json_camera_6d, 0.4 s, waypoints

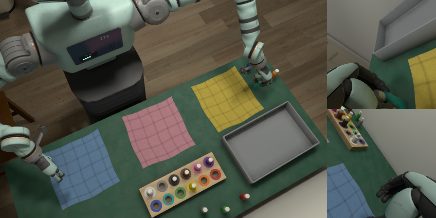R -379 217 962, -2 36 93, 66 70 -26, 36, tips 13 15 104, 18 64 105, 3 64 105. L 438 -119 1226, -2 37 93, -88 -44 16, 18, tips 13 -22 105, 18 -51 106, 3 -53 105. Base. Camera 1152, 1 -36 -93
{"right": {"position": [-0.379, 0.217, 0.962], "rotation": [0.747, -0.614, 0.255, 0.665, 0.700, -0.261], "gripper": 0.036, "thumb": [0.013, 0.015, 0.104], "index": [0.018, 0.064, 0.105], "middle": [0.003, 0.064, 0.105]}, "left": {"position": [0.438, -0.119, 1.226], "rotation": [-0.471, 0.819, -0.329, -0.882, -0.443, 0.160], "gripper": 0.018, "thumb": [0.013, -0.022, 0.105], "index": [0.018, -0.051, 0.106], "middle": [0.003, -0.053, 0.105]}, "base": [0.000, 0.000, 0.000]}

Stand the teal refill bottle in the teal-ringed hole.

{"right": {"position": [-0.380, 0.217, 0.962], "rotation": [0.744, -0.619, 0.251, 0.668, 0.696, -0.264], "gripper": 0.037, "thumb": [0.013, 0.014, 0.105], "index": [0.018, 0.064, 0.105], "middle": [0.003, 0.064, 0.105]}, "left": {"position": [0.437, -0.139, 1.171], "rotation": [-0.478, 0.817, -0.324, -0.879, -0.449, 0.163], "gripper": 0.003, "thumb": [0.014, -0.033, 0.102], "index": [0.018, -0.043, 0.104], "middle": [0.003, -0.050, 0.104]}, "base": [0.000, 0.000, 0.000]}
